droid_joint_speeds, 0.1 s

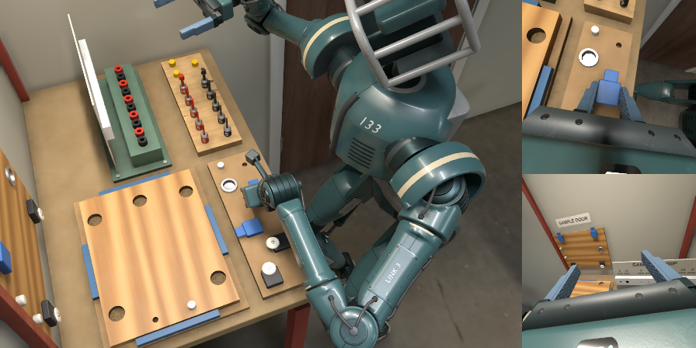R joints 32 67 20 139 -116 72 32, 417 -305 385, 98 21 -7, 21 -98 5, 110. L joints 64 32 -72 127 -105 68 -1, 325 -37 49, 1 -60 -80, -100 -1 0, 39. Torso joints 341. Base. Camera 576 644 1079, -21 -56 -80, -93 36 0

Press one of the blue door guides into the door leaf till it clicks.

[0.01, 0.01, -0.02, 0.00, -0.01, -0.01, 0.01, 0.00, 0.08, 0.13, 0.14, -0.11, -0.11, 0.05, 0.37, 0.73, 0.000, 0.000, 0.000, 0.00]
